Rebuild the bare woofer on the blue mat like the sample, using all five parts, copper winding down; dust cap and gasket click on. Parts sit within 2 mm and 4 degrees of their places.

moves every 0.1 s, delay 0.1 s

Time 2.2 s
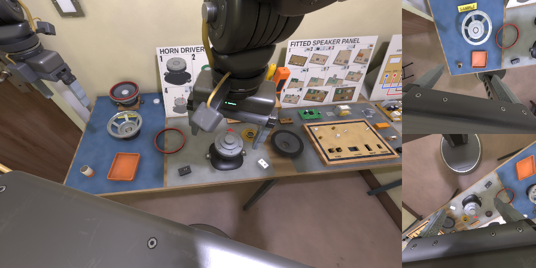C554 R512572296500600500404500528110e574493290 L410581334500600500596500472110e371496288

hold
R500498500 L500498500
R500492500e500492500 L500492500e500492500
R500484500e500484500 L500484500e500484500
R500477500e500477500 L500477499e500477500
R501473499e500474498 L501472499e501475499
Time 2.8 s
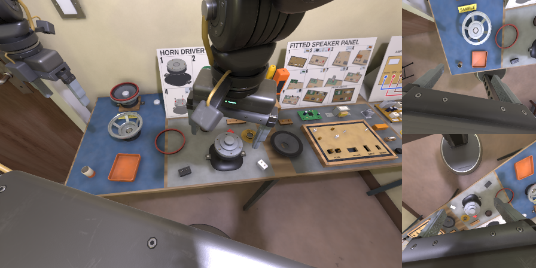C554 R512571296500600500404500528110e574493290 L410580335500600500596500472110e371496288

R501472499e500474498 L501472500e501474498
R500474500e500476499 L500474500e501475499
R500477500e500477500 L500477500e500477500
R500477500e500477500 L500477500e500477500
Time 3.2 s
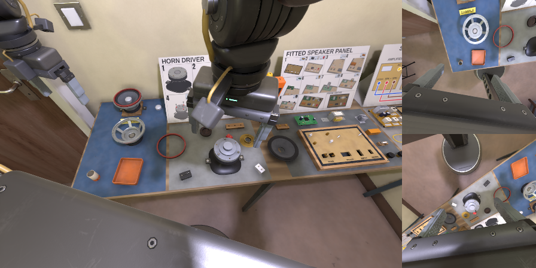C554 R512570296500600500404500528110e574492289 L410579335500600500596500472110e371495287

R500478500e500478500 L500478500e500478500
R500478500e500478500 L500478500e500478500
R500479499e500478501 L500478500e500479500
R500478499e500478501 L500478500e500478501
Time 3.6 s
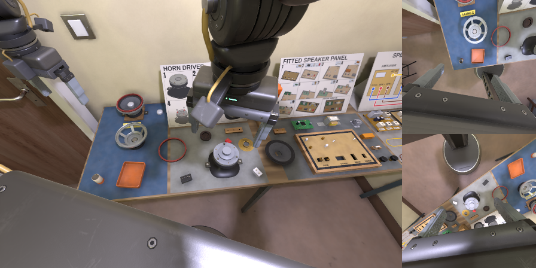C554 R512570296500600500404500528110e574492289 L410579334500600500596500472110e371495287

R500482500e500480503 L500482500e499480502
R500488500e500486503 L501488500e498485503
hold
L500499500
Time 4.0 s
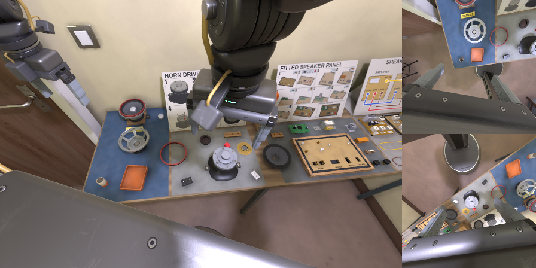C554 R512572296500600500404500528110e573493290 L410580335500600500596500472110e371496288

hold
R501499500
hold
hold
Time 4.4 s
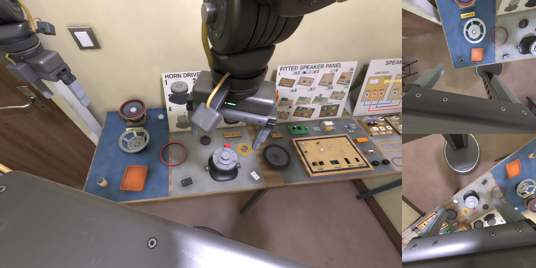C554 R512572296500600500404500528110e574493290 L410581335500600500596500472110e371496288

B500500503
B500500510
B500500519
B500500528
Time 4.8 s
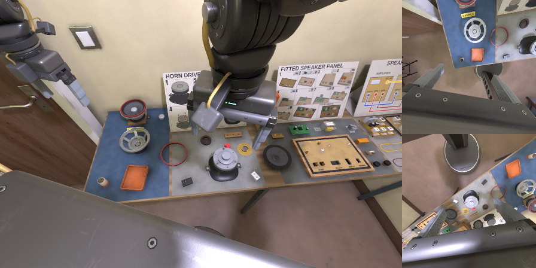C554 R512572296500600500404500528110e573493290 L410581335500600500596500472110e371496288

R498500499 L498500499 B500500536
B500500543
L499500499 B500500550
B500500557
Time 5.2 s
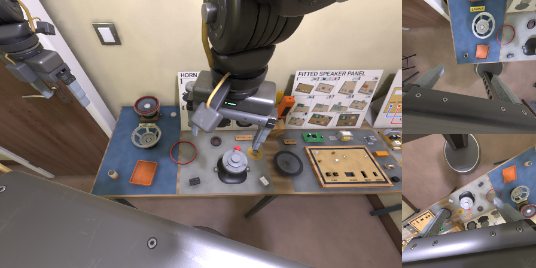C554 R512572296500600500404500528110e573493290 L410581334500600500596500472110e371496288

R500499500 B500500562
L500500499 B500500568
B500500573
L499500499 B500500578
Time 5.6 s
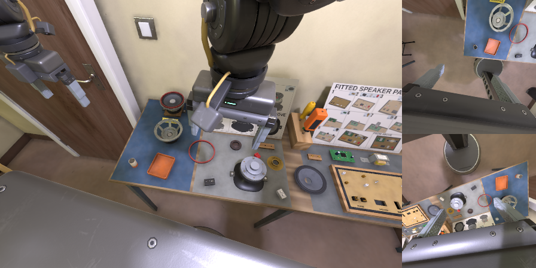C554 R512572296500600500404500528110e573493290 L410581334500600500596500472110e370496288

R499500499 L499499499 B500500581
B500500584
B500500585
B500500587
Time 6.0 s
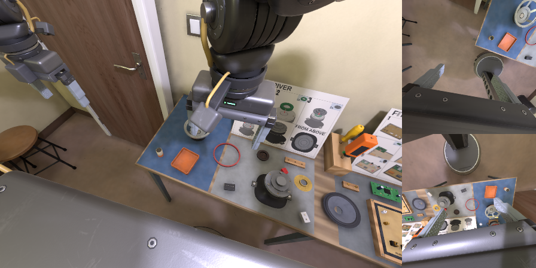C554 R512572296500600500404500528110e573493290 L410581334500600500596500472110e370496287

B500500587
B500500586
L500500499 B500500584
B500500583
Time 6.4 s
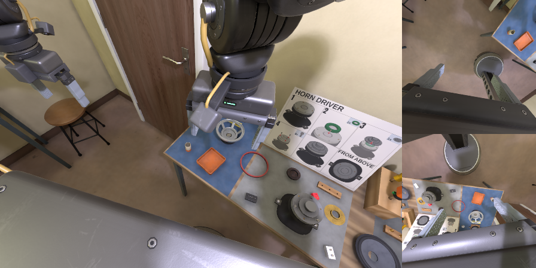C554 R512572296500600500404500528110e573493290 L410581334500600500596500472110e370496287

B500500580
B500500577
B500500572
B500500566
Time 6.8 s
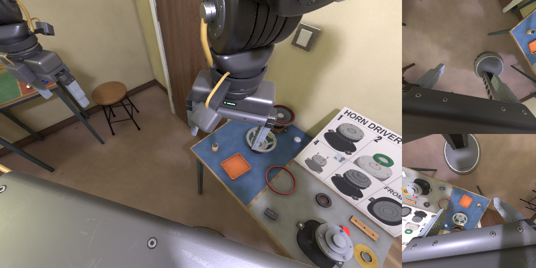C554 R512572296500600500404500528110e573493290 L410581334500600500596500472110e370496287

B500500560
L502499500 B500500553
B500500547
B500500539
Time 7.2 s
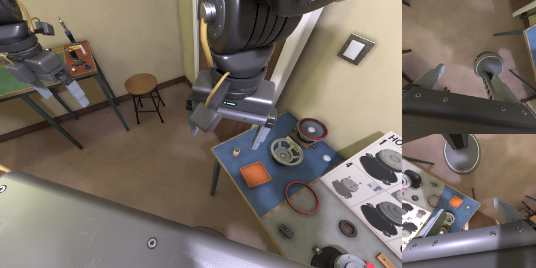C554 R512572296500600500404500528110e573493290 L410581334500600500596500472110e371496288

R502500500 B500500532
L501500501 B500500523
B500500516
L502500501 B500500508
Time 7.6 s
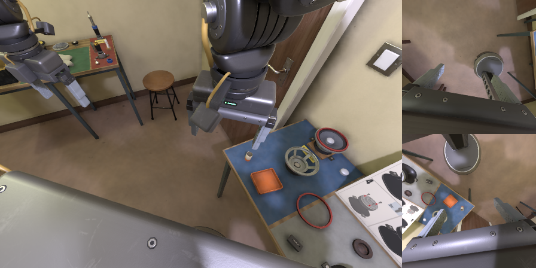C554 R512572296500600500404500528110e573493291 L410581334500600500596500472110e370496287

hold
hold
hold
hold
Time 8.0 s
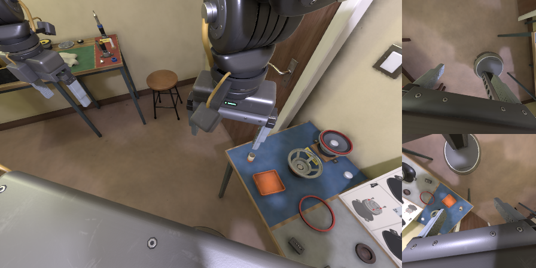C554 R512572296500600500404500528110e574493290 L410581335500600500596500472110e371496288

R506507505500504500460e504500499
R512516511500508500460e509500498
R520526519500513500460e513500498
R525531523500516500460e517509505
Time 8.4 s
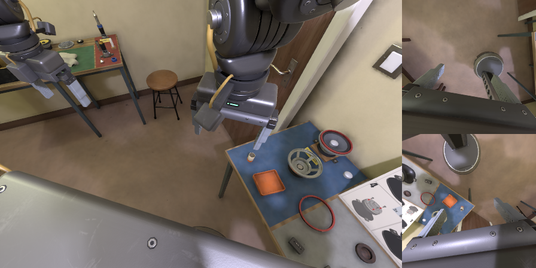C554 R514575298500600500406500533109e575493290 L410581335500600500596500472110e371496288

R529536526500519500460e520520512
R530539527500520500470e522528516
R530541528501520500500e521530515
R529541527501520500500
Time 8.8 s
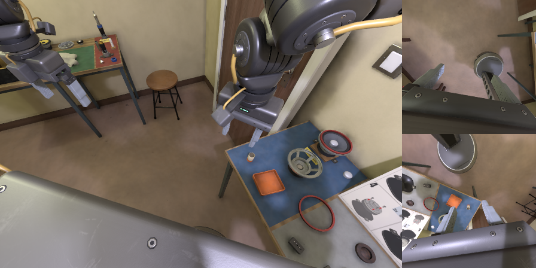C554 R524589308500600499417501555051e582500294 L410581335500600500596500472110e371496288

R528541527501520500500
R528541526500520500500
R527543526500520500500
R526543525501520500500 L500500500
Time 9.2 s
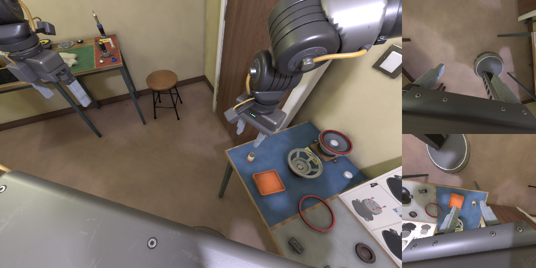C554 R536605318500600499435501576050e590513299 L410581335500600500596500472110e371496288

R526544525501520500500
R526545524501520500500
R525546523501520500500
R523546522501520500500
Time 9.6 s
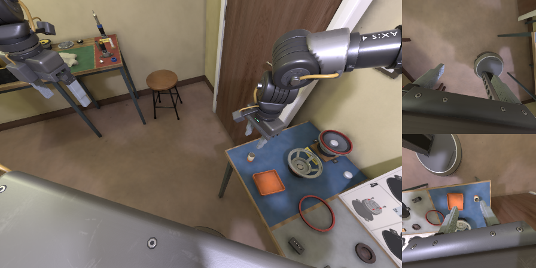C554 R545620327500600499455501589050e596528302 L410581334500600500596500472110e371496288

R522548521500520500500
R521549520500520500500
R518551517501520500500
R514551514501520500500
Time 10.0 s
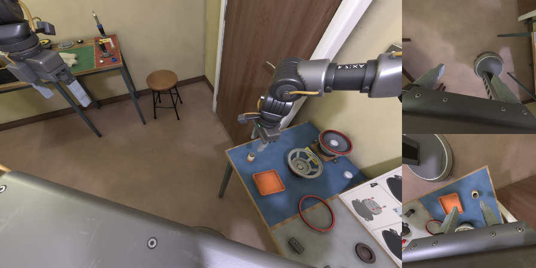C554 R555642336500600499484501599050e598543305 L410581334500600500596500472110e371496288

R510550510501519500500
R506546507501517500500
R503537504501513500500
R500526502501510500500
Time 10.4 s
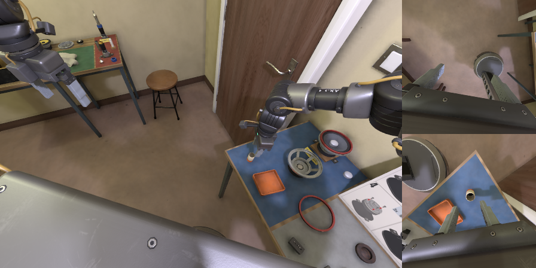C554 R560662340500600499510501599050e597559305 L410581334500600500596500472110e371496288

R499513501
R499505500
hold
hold
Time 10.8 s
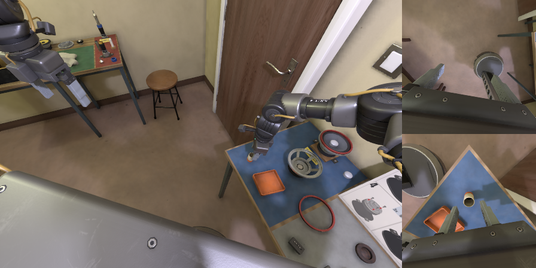C554 R560669341500600500519500598050e596565305 L410581334500600500596500472110e371496288

R500500500
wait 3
R498510500
R497520501
R497524501
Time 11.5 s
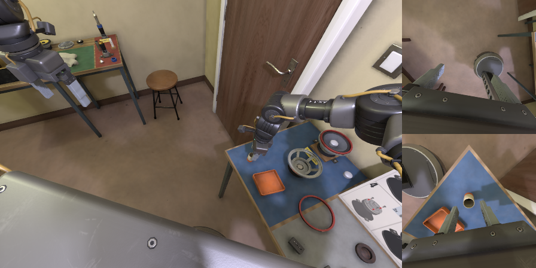C554 R560671341500600500519500598050e596565305 L410581335500600500596500472110e371496288

R499519502
R500512500
hold
hold
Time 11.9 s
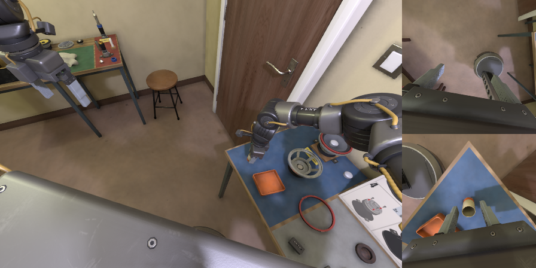C554 R560678341500600500519500598050e593571305 L410581334500600500596500472110e371496288

R500500500500500501470
hold
R500501500
hold
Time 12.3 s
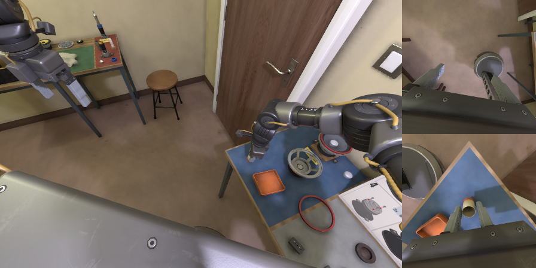C554 R559678342499600500519500598028e593572305 L410581334500600500596500472110e371496288

hold
hold
R500500500500500500491
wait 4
R500492499500501500500
R501482499500503500500
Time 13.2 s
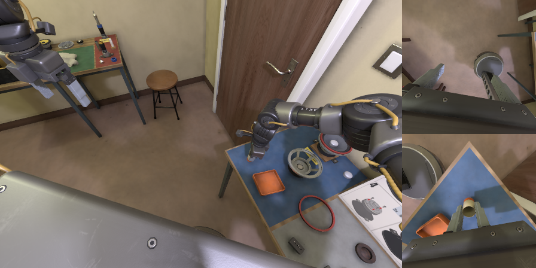C554 R559678342499600500519500598027e593572305 L410581334500600500596500472110e371496288

R507470499500507500500
R515464497500511500500
R527464493500514500500
R538469490500516500500
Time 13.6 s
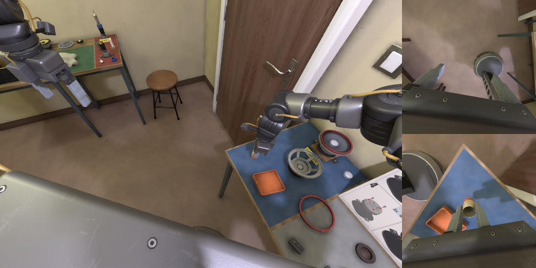C554 R563666341499600500530500595027e598565304 L410581334500600500596500472110e371496288

R546477489500517500500
R549483488499517500500
R551489488499517500500
R551492487500516500500
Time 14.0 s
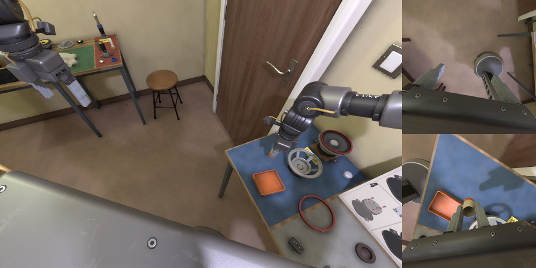C554 R581657336499600500551500586027e614558297 L410581335500600500596500472110e371496288

R552496487500516500500 L500500500
R551499487500516499500
R548502488499515499500
R542504490500513500500
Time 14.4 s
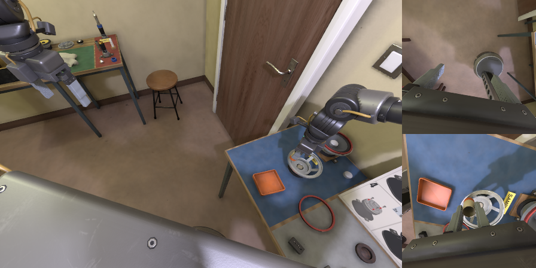C554 R601656331500600500569500573027e628557287 L410581335500600500596500472110e371496288

R531505493500511500500
R521506495500508500500
R510504498
R504502499
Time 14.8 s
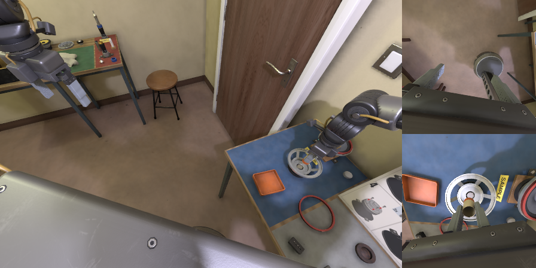C554 R613658328500600500578500563027e634558280 L410581335500600500596500472110e371496288

hold
hold
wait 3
R499507502
R499515503
